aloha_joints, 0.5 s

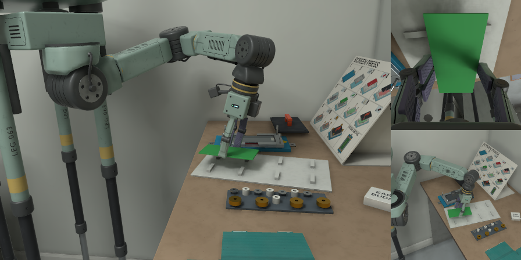R joints -92 104 87 116 67 98 141, 528 219 59, -25 -7 -97, 25 -97 1, 66. Torso joints 605. Base. Camera 953 -424 339, -61 74 -29, 78 63 -4
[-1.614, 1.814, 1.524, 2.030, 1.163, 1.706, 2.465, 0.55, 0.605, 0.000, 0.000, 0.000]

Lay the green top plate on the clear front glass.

[-1.746, 1.863, 1.500, 1.763, 1.143, 1.818, 2.650, 0.50, 0.605, 0.000, 0.000, 0.000]
